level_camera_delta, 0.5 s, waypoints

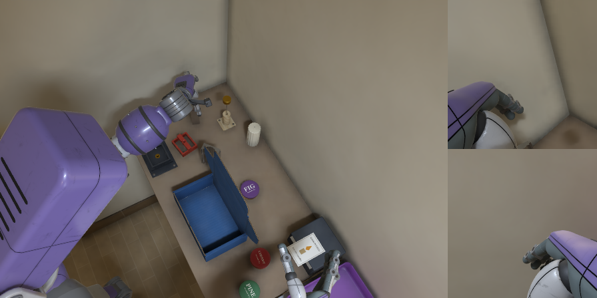R 181 791 182, 7 -9 99, 95 30 -4, 96, tips 15 -12 123, 21 106 124, 4 106 125, -13 107 122. L -76 1040 738, 23 95 22, 17 19 -97, 96, tips 15 12 123, 24 -105 124, 6 -106 125, -10 -40 67. Base. Camera 1177, 1 89 46, 100 -1 0

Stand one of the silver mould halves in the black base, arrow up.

L488540503500499500469t500481501i500522501m500520500r500500500 B500500500
